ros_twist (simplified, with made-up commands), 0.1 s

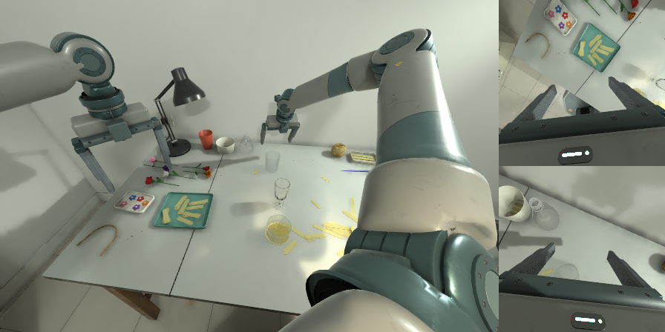R 661 -644 125, 36 -21 -91, -50 -87 1, 128. L 570 -57 299, 0 0 -100, 0 -100 0, 128. Camera 123 -55 622, 60 -47 -64, -62 -79 0

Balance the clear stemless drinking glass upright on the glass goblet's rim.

right_twist: {linear: {x: -0.020, y: 0.040, z: -0.050}, angular: {x: 0.00, y: 0.00, z: 0.00}}
right_gripper: {position: 0.128}
left_twist: {linear: {x: 0.000, y: 0.000, z: 0.000}, angular: {x: 0.00, y: 0.00, z: 0.00}}
left_gripper: {position: 0.128}
